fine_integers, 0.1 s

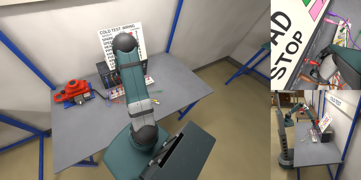R 575 -240 123, 58 37 -73, -29 -75 -60, 2, tips 17 34 106, 19 57 108, 7 45 63. Base. Head -46 54. Camera -9 121 849, 42 -42 -80, -71 -70 0
57501,-23986,12261,-24257,6312,-6753,176,1727,3424,10619,1900,5687,10787,660,4513,6297,0,0,0,-7948,9358

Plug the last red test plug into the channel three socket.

57876,-24104,12249,-24264,6248,-6734,0,2048,4767,9976,2165,4239,9843,662,4511,6307,1,0,2,-7937,9355
